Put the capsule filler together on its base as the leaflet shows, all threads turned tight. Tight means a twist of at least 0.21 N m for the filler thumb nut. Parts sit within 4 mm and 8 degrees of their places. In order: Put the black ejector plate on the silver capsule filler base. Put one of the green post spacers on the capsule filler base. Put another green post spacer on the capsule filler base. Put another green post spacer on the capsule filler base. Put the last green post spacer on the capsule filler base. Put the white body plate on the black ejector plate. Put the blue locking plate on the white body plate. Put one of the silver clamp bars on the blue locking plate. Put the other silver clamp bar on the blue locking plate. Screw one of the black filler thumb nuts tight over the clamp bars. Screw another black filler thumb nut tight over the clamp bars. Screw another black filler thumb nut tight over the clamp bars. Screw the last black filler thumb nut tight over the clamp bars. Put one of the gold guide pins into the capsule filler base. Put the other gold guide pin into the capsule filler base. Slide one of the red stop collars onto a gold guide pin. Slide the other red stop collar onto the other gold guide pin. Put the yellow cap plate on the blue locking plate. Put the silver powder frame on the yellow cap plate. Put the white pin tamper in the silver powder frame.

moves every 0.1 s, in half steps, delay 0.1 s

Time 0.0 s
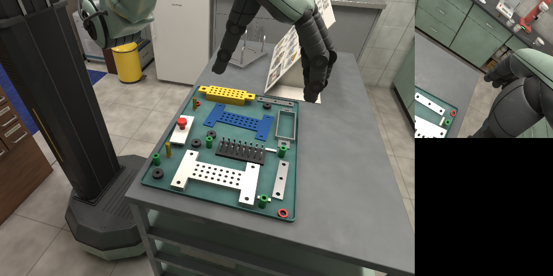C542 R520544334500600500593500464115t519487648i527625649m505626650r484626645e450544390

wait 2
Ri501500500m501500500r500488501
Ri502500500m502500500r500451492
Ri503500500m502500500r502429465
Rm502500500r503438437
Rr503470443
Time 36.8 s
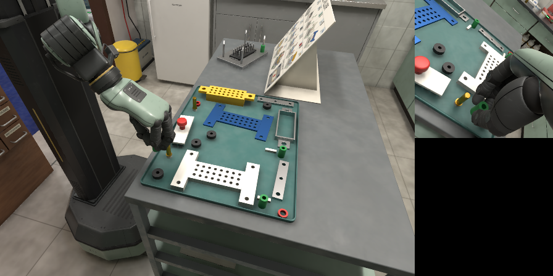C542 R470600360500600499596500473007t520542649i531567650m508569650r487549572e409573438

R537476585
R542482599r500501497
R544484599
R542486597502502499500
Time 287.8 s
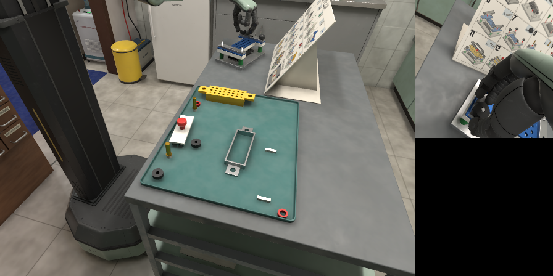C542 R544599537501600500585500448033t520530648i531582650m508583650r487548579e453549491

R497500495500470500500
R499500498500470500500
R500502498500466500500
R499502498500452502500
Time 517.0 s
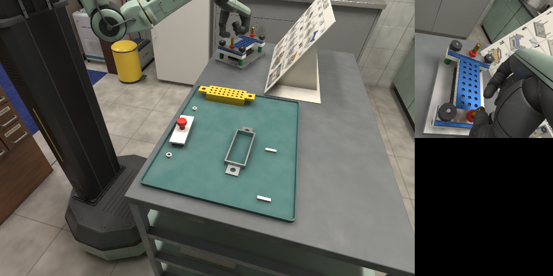C542 R528593499501600504588498548015t523533631i523581635m508552592r487548579e426564452

Rt499464511i505531507m501569546
Rt497473501i507515500m502552524
Rt496488498i505506498m502531503
Rt498494499m501513499
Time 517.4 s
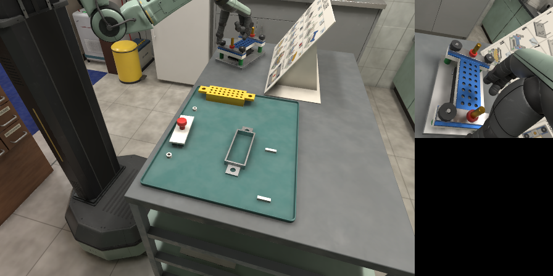C542 R528593499501600504588498548105t522493649i527621650m508612651r487548579e426564452

hold
Rt500499500m500505500
hold
Rt500504501i501503499
R499492496500498500500t500508501i501500499m500496500
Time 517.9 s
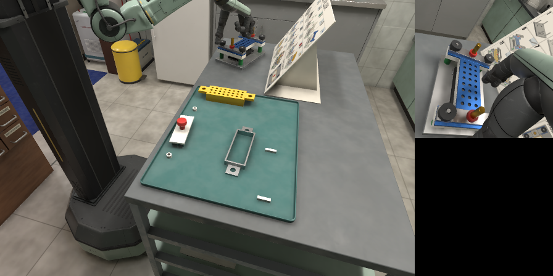C542 R528593499501600504588498548115t520487647i530620651m508625650r487548579e426564452

R498476489500496500500t500511501i501496499m500493500
R497466470500492500500t499511500i500494499m500490500
R492466449500484500500t499511500i500494498m500489500
R489474425498476500500t500511500i500494499m500489500
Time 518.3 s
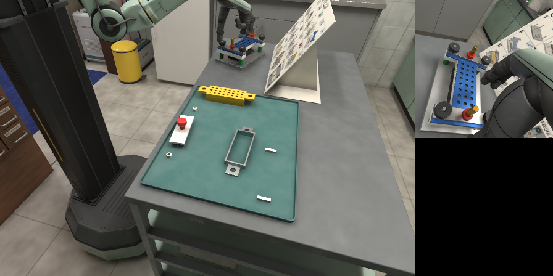C542 R527588496501600504586497551099t520498649i531614651m508619650r487548579e427564452

R487484408498472501500t500511500i500492500m500489500
R485496402498470501500t500506500i500491500m500489500
R485506400498468501500t500504500i500490500m500490500
R485512400498468501500t500503500i500496500m500495500
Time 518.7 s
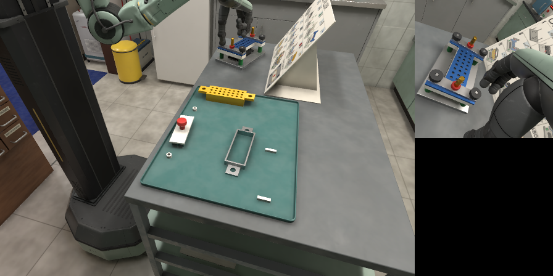C542 R524585477501600503574497567075t519511649i531605650m508605650r487548579e427564447

R485514400498468501500i500496500m500497500
R485520400498468501500t500507500i500497500m500496500r500500499
R485524400498470501500t500499500i500499500m500499500r500500501
R487526402497470503500t500503500i500498500m500498500r500500501
